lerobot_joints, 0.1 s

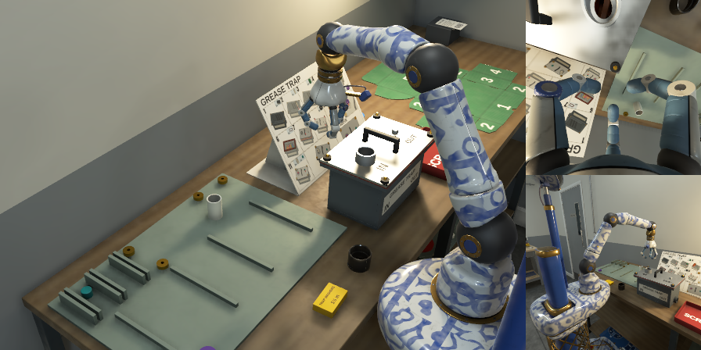R joints 12 28 -11 79 6 74 -104, 537 -174 252, 0 0 -100, 17 99 0, 40, tips 0 -28 133, 25 14 133, -25 14 132. Torso joints 578. Base. Camera -132 953 1057, 50 -64 -59, -79 -61 -1
{"j1.pos": 12.3, "j2.pos": 27.8, "j3.pos": -11.4, "j4.pos": 79.0, "j5.pos": 5.7, "j6.pos": 73.8, "j7.pos": -104.4, "grip.pos": 28, "thumb_x.pos": 0.0, "thumb_y.pos": -27.7, "thumb_z.pos": 132.5, "index_x.pos": 24.8, "index_y.pos": 14.2, "index_z.pos": 132.5, "middle_x.pos": -24.7, "middle_y.pos": 14.0, "middle_z.pos": 132.3, "t1.pos": 577.8, "forward.pos": 0.0, "left.pos": 0.0, "turn_left.pos": 0.0}

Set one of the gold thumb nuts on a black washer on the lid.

{"j1.pos": 12.1, "j2.pos": 27.6, "j3.pos": -11.4, "j4.pos": 79.1, "j5.pos": 5.5, "j6.pos": 73.7, "j7.pos": -104.2, "grip.pos": 28, "thumb_x.pos": 0.0, "thumb_y.pos": -27.7, "thumb_z.pos": 132.5, "index_x.pos": 24.6, "index_y.pos": 14.1, "index_z.pos": 132.4, "middle_x.pos": -24.4, "middle_y.pos": 14.0, "middle_z.pos": 132.3, "t1.pos": 577.8, "forward.pos": 0.0, "left.pos": 34.1, "turn_left.pos": 0.0}
